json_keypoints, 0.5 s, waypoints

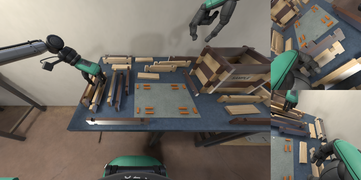R 499 -233 299, -1 -2 -100, 54 84 -2, 24, tips 15 27 124, 23 66 125, 6 66 125, -10 40 65, -21 39 58. L 484 203 74, -1 0 -100, 1 100 0, 24, tips 15 -27 124, 23 -66 125, 6 -67 125, -10 -40 65, -21 -39 59. Base. Head 0 41. Camera 147 0 422, 65 0 -76, 0 -100 0
{"right": {"points": [500.1, -230.6, 418.6, 486.9, -251.3, 299.1, 511.0, -214.2, 298.2], "thumb": [15.3, 26.8, 124.0], "index": [23.3, 65.6, 125.1], "middle": [6.0, 66.4, 124.9], "ring": [-9.9, 39.9, 65.1], "little": [-21.3, 39.0, 58.5]}, "left": {"points": [484.7, 202.7, 193.6, 484.1, 225.0, 73.6, 483.5, 181.0, 73.5], "thumb": [15.3, -27.2, 124.0], "index": [23.3, -65.6, 125.1], "middle": [5.8, -66.8, 124.9], "ring": [-10.1, -40.3, 65.1], "little": [-21.3, -38.9, 58.6]}, "base": [0.0, 0.0, 0.000], "head": [0.001, 0.719]}

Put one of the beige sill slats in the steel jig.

{"right": {"points": [499.7, -230.6, 418.6, 485.7, -252.7, 299.1, 511.6, -212.8, 298.1], "thumb": [15.2, 25.6, 124.3], "index": [23.6, 68.5, 125.5], "middle": [6.0, 67.9, 125.4], "ring": [-9.9, 39.9, 66.1], "little": [-21.1, 39.0, 60.3]}, "left": {"points": [484.2, 203.2, 190.8, 484.0, 226.5, 70.8, 483.4, 180.5, 70.7], "thumb": [15.2, -27.2, 124.0], "index": [23.6, -65.7, 125.5], "middle": [5.8, -65.2, 125.3], "ring": [-10.1, -39.5, 66.2], "little": [-21.2, -38.9, 60.3]}, "head": [0.000, 0.718]}
